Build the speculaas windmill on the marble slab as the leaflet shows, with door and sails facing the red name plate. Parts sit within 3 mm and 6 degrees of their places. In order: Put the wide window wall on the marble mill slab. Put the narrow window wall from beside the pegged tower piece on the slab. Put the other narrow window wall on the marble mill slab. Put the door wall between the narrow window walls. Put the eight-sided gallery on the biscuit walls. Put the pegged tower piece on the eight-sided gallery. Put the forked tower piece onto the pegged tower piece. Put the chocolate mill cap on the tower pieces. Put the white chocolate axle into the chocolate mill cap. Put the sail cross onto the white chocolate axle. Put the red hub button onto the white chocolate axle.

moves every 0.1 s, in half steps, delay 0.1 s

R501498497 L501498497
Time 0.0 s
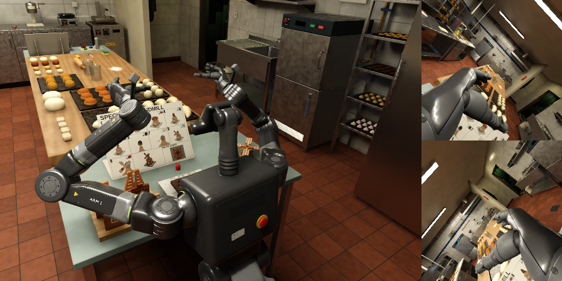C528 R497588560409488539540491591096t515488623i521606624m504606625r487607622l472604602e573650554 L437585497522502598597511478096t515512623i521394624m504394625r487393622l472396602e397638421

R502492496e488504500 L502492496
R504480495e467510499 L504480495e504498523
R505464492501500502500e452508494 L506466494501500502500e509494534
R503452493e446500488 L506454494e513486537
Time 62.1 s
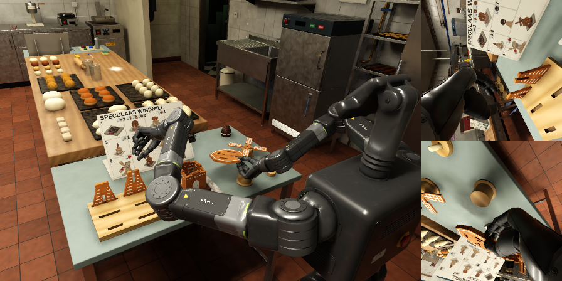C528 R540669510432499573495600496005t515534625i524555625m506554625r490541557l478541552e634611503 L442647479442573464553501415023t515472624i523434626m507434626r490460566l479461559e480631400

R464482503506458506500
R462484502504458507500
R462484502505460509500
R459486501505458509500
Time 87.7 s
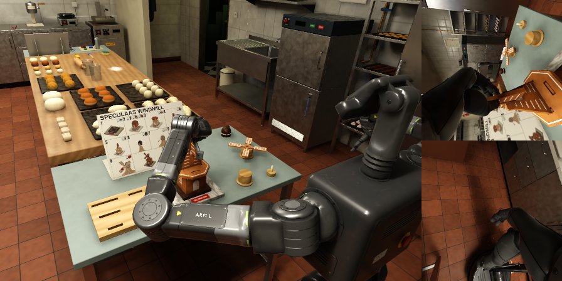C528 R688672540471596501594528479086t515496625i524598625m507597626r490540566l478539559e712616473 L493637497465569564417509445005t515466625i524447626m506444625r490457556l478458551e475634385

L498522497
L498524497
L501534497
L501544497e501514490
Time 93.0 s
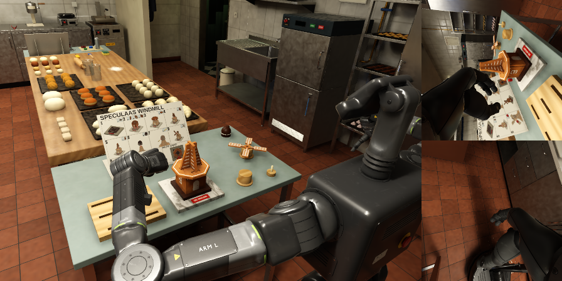C528 R688672539471596501594528479086t515496625i524598625m507597626r490540566l478539559e712616473 L458647453464568564418509444023t515472624i524435625m506434626r490460566l479461559e475627339

L498500501
hold
hold
hold
B503498506
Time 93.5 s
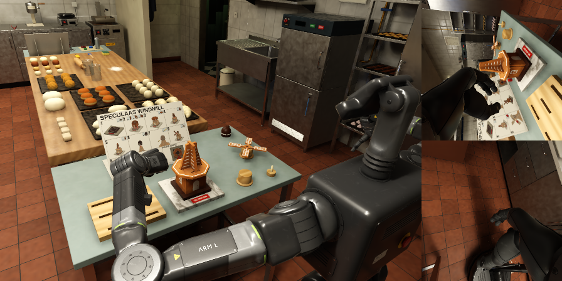C528 R688672539471596501594528479086t515496625i524598625m507597626r490540566l478539559e712616473 L458647454464568564418509444023t515472624i524435625m506434626r490460566l479461559e475627339

B508495516
B513491529
B519488540
B524485550
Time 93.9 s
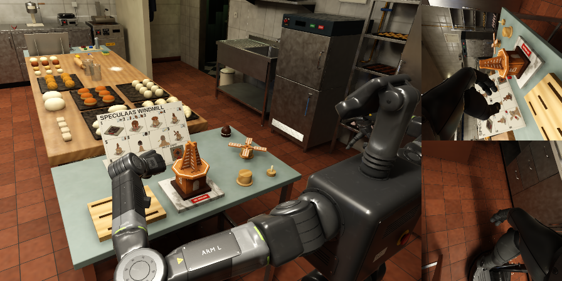C528 R682671545471596500595528484086t515496625i524598625m507597626r490540566l478539559e708616482 L456647450461568562420509441023t515472624i524435625m506434626r490460566l479461559e477627337

B529483558
B532481566
B535479572
B538478578
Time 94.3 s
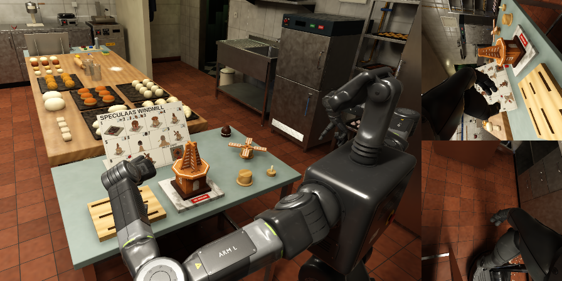C528 R655672571472596495596528499086t515496625i524598625m507597626r490540566l478539559e691616511 L447647439452568555431509428023t515472624i524435625m506434626r490460566l479461559e487627331

B539478580
B539477581
B539477581
B538478578
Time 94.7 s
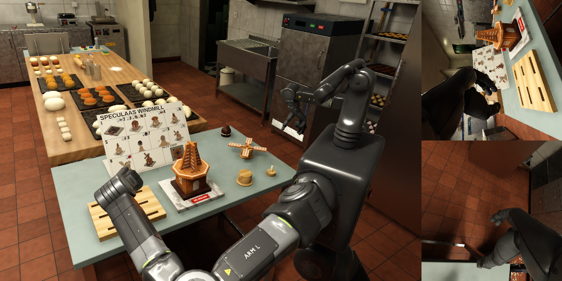C528 R610672597474596489593528522086t515496625i524598625m507597626r490540566l478539559e660616547 L439647421440568542449509414023t515472624i524435625m506434626r490460566l479461559e503627325

B535480573
B532481565
B528483557
B523486549
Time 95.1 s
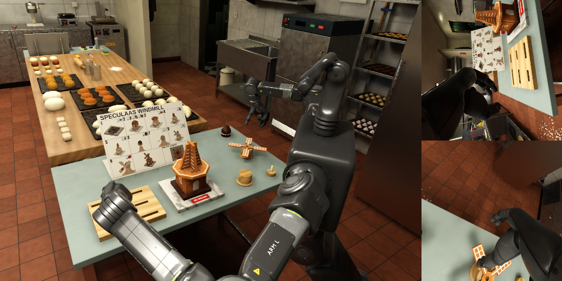C528 R564672611477596483587528541086t515496625i524598625m507597626r490540566l478539559e624616574 L435647403433568529469509405023t515472624i524435625m506434626r490460566l479461559e519627322

B518489539
B512492526
B507495515
hold
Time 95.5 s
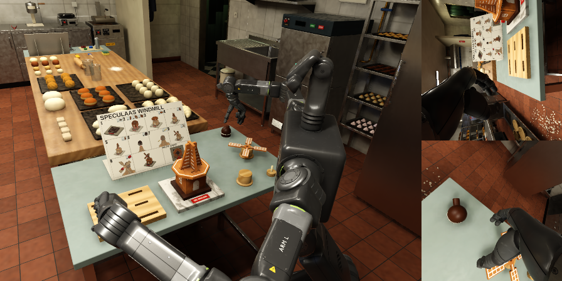C528 R538672615479596481581528551086t515496625i524598625m507597626r490540566l478539559e602616584 L434647393430568520480509402023t515472624i524435625m506434626r490460566l479461559e527627322

hold
hold
hold
hold
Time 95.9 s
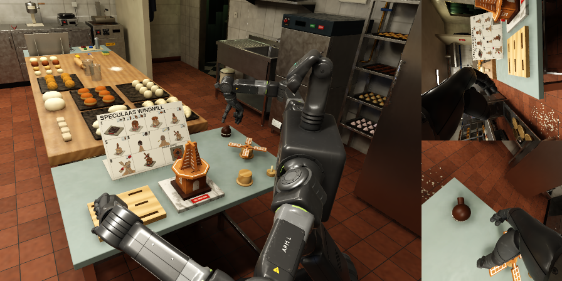C528 R537672615479596481581528552086t515496625i524598625m507597626r490540566l478539559e600616585 L435647391430568520481509402023t515472624i524435625m506434626r490460566l479461559e528627322

hold
R502504520504502495500
R506508541508502490500
R499516561514504485500
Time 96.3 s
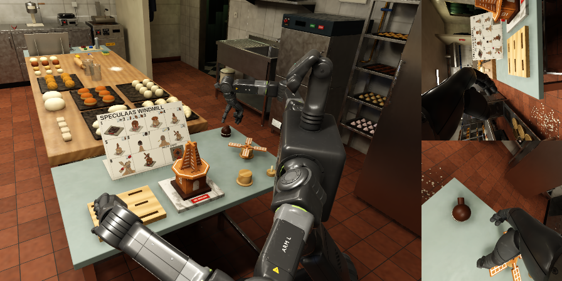C528 R537672616480596481581527552086t515496625i524598625m507597626r490540566l478539559e600616585 L435647392430568520481509402023t515472624i524435625m506434626r490460566l479461559e528627322

R489524574518506480500
R480534575520506479500
R477540570520506479500
R483540550516504484500
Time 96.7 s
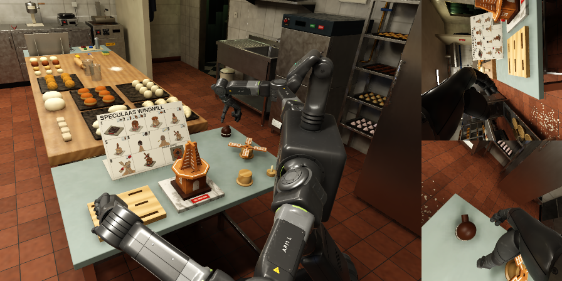C528 R537676628489599490585514551086t515496625i524598625m507597626r490540566l478539559e588615586 L435647392430568520481509402023t515472624i524435625m506434626r490460566l479461559e528627322

R490536530512504488500
R497522514509502495500
hold
hold
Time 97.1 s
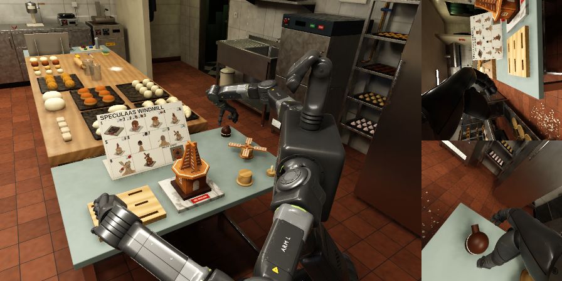C528 R534684637500600499587500549086t515496625i524598625m507597626r490540566l478539559e577617584 L435647392430568520481509402023t515472624i524435625m506434626r490460566l479461559e528627322

R502498499500500500500
hold
hold
R501524497t500504500i500494501m500496500
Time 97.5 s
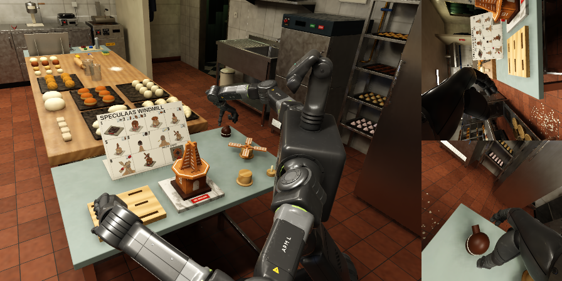C528 R534684637500600500587500549086t515496625i524598625m507597626r490540566l478539559e577617584 L435647392430568520481509402023t515472624i524435625m506434626r490460566l479461559e528627322

R501548497500502500500i500494501
R501562497i500495500m500496500
R500558500500502500500t500503500i500497500m500496500
R500546500t500504500i500498500m500495500
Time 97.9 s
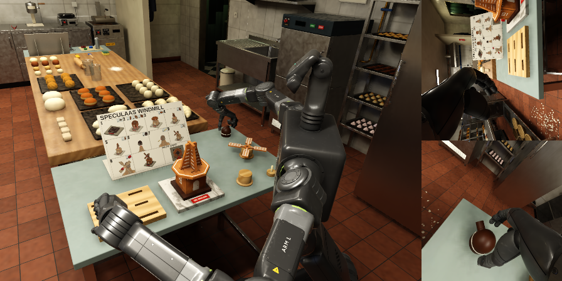C528 R534693637500600500588500548077t515500625i524592626m507593626r490540566l478539559e574620584 L435647392430568520481509402023t515472624i524435625m506434626r490460566l479461559e528627322

R500532500i500496500
R501516497t500503500m500495500
R501506497t500503500m500495500
Rt500503500i500496500m500495500
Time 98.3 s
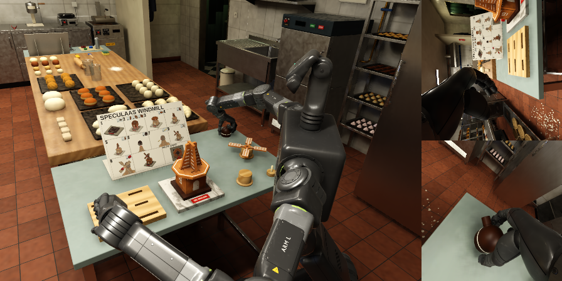C528 R534700637500600500588500548068t515504625i524588626m506587626r490540566l478539559e572623583 L435647392430568520481509402023t515472624i524435625m506434626r490460566l479461559e528627322

Rt500503500m500495500
Rt500503500i500496500m500495500
Rt500503500i500496500m500495500
Rt500504500i500496500m500494500
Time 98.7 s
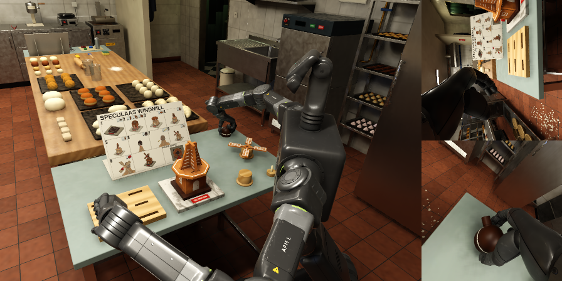C528 R534700637500600500588500548060t515507625i524584626m506581626r490540566l478539559e572623583 L435647392430568520481509402023t515472624i524435625m506434626r490460566l479461559e528627322

Ri500495500m500499500
Rt500499500i500495500
Ri500495500
Rt500501500i500499500m500498500
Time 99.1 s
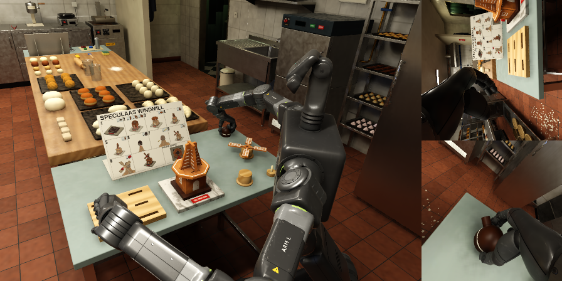C528 R534700637500600500588500548056t515509625i524579626m506580626r490540566l478539559e572623583 L435647392430568520481509402023t515472624i524435625m506434626r490460566l479461559e528627322

Rt500507500i499498500m500496499r500500499l501500499
Rt501513499i499497499m500494498r500500497l501500497
Rt501515499i499495499m500493498
Ri500494499r500500497
R498498501t500514499i500492499m500492499r500500497l501500498
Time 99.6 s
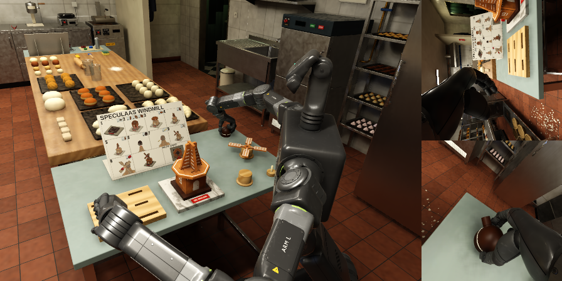C528 R534700637500600500588500548053t515510625i524578625m506578625r490540563l479539557e572623583 L435647392430568520481509402023t515472624i524435625m506434626r490460566l479461559e528627322

Rl501500498
Ri499493499r500500497l500500498
Rt501514499r500500497l500500498
hold
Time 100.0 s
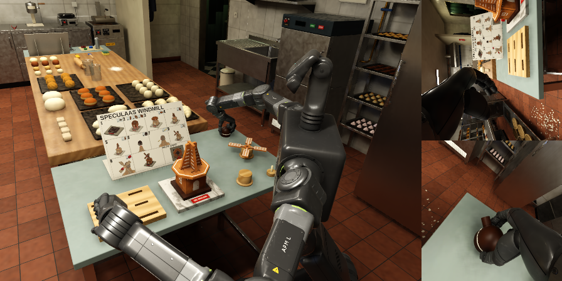C528 R533700637500600500588500548052t515510625i524578625m507578626r491540560l479539555e571623583 L435647392430568520481509402023t515472624i524435625m506434626r490460566l479461559e528627322

Rr500501498l500501498
R500484496500502500500
R501458490500508500500
R497434472500516500500r499501499l500501499
R494420443500526500500e519466505
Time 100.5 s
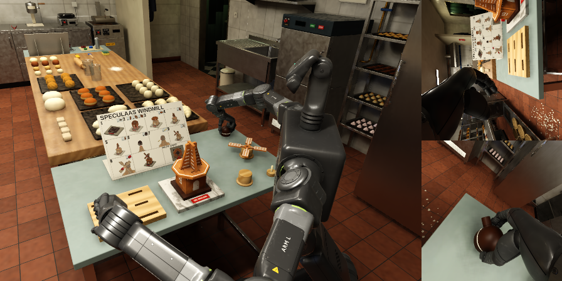C528 R533698637500600500588500548052t515510625i524577625m507578626r491540558l479540552e572622583 L435647392430568520481509402023t515472624i524435625m506434626r490460566l479461559e528627322

R487420419500534500500e515470502
R486426408500540500500r500501499l500501499e508474502
R483434405500542500500e500480500
R484442407499542498500e493476500
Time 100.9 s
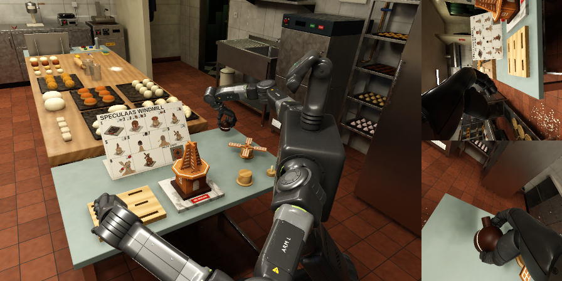C528 R531682623500600500596500527052t515510625i524577625m507577626r490541557l478541552e575616584 L435647392430568520481509402023t515472624i524435625m506434626r490460566l479461559e528627322

R482446408497542499500r500502499e488462496 Le502500499
R482452413497542499500e483450491
R482454415500542500500e482444490
R483456417500544500500e485454490
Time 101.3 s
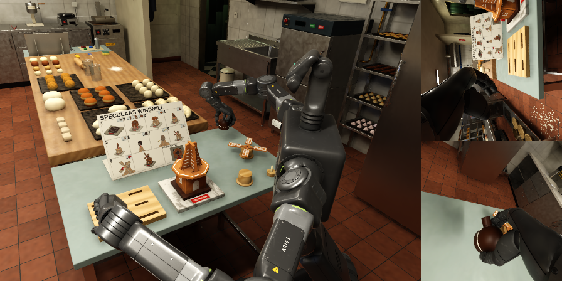C528 R528672606500600500600500500052t515510625i524577625m507577626r490543556l478542551e574609583 L435647392430568520481509402023t515472624i524435625m506434626r490460566l479461559e528627322

R481456418498544501500e488462491
R482460420497544499500e489474493
R481462423497542499500
R481462423497542499500
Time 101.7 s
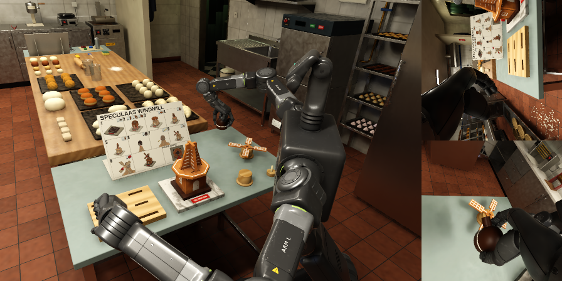C528 R524664590500600501596500472052t515510625i524577625m507577626r490543556l478542551e572602582 L435647392430568520481509402023t515472624i524435625m506434626r490460566l479461559e528627322

R479462422498542501500
R479464422500542500500
R477464423500544500500
R477464423498544501500e500484496
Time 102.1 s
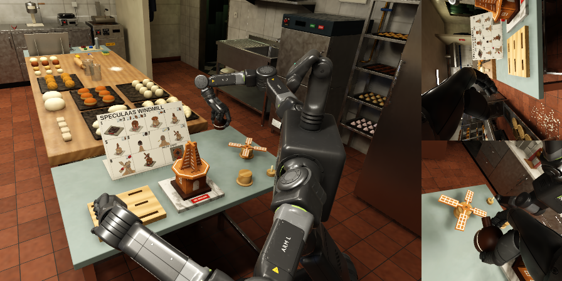C528 R520657576500600501584500446052t515510625i524577625m507577626r490543556l478542551e571600581 L435647392430568520481509402023t515472624i524435625m506434626r490460566l479461559e528627322

R475464424498544501500e500484496
R477466423498542501500e500482496
R475466424498542501500
R473466420498544501500
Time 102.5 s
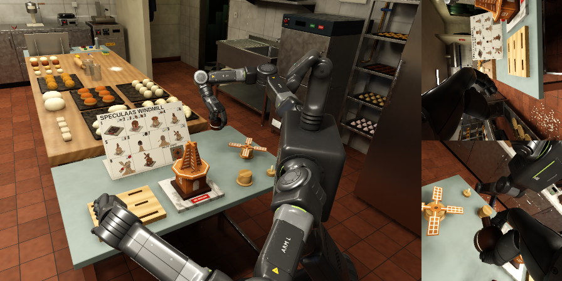C528 R515651561500600501566500425052t515510625i524577625m507577626r490543556l478542551e571597580 L435647392430568520481509402023t515472624i524435625m506434626r490460566l479461559e528627322

R473468420498544501500
R472466419498542501500
R470466420498542501500
R467466417498542501500e491476489
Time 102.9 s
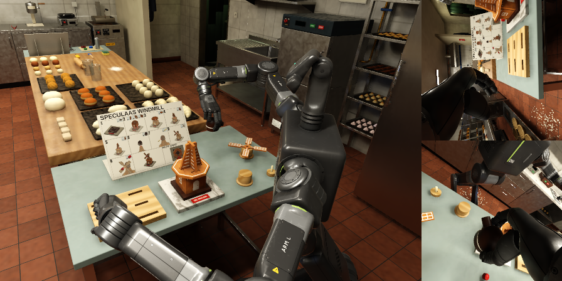C528 R510645546501600501542500409052t515510625i524577625m507577626r490543556l478542551e570594579 L435647391430568520481509402023t515472624i524435625m506434626r490460566l479461559e528627322

R465468414499542503500e489470486
R462468411499542503500e484466481
R460468407499542503500
R457470405498542501500
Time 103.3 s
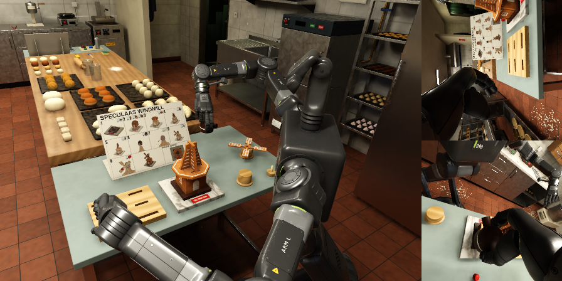C528 R503638529500600501515501401052t515510625i524577625m507577626r490543556l478542551e568588577 L435647391430568520481509402023t515472624i524435625m506434626r490460566l479461559e528627322

R450474402498542501500
R447482401498538501500
R452498417499532503500
R467516441499524503500
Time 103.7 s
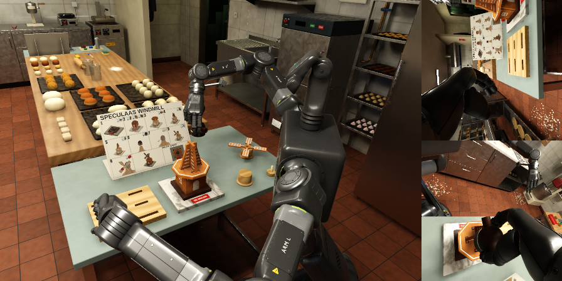C528 R494634510501600501488501401052t515510625i524577625m507577626r490543556l478542551e561581571 L435647391430568520481509402023t515472624i524435625m506434626r490460566l479461559e528627322

R482522471499514503500
R494512490498506501500
R498502501
hold
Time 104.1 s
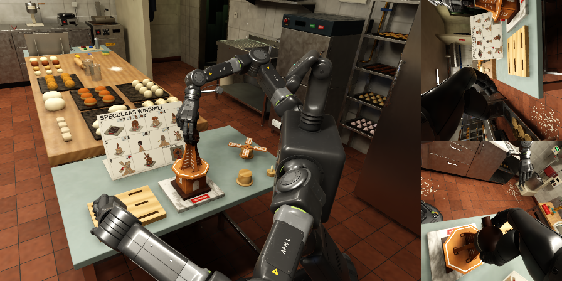C528 R489637502500600501477501403052t515510625i524577625m507577626r490543556l478542551e556579567 L434647391430568520481509402023t515472624i524435625m506434626r490460566l479461559e528627322

hold
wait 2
R504498502
R505500504
hold
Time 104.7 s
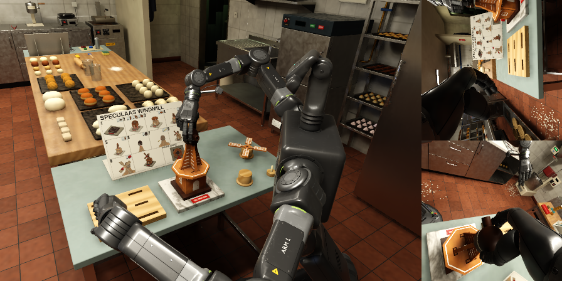C528 R489637502500600500477500403052t515510625i524577625m507577626r490543556l478542551e556579567 L435647391430568520481509402023t515472624i524435625m506434626r490460566l479461559e528627322

R502498503
hold
hold
R502502499502500503500
R502506496503500505500
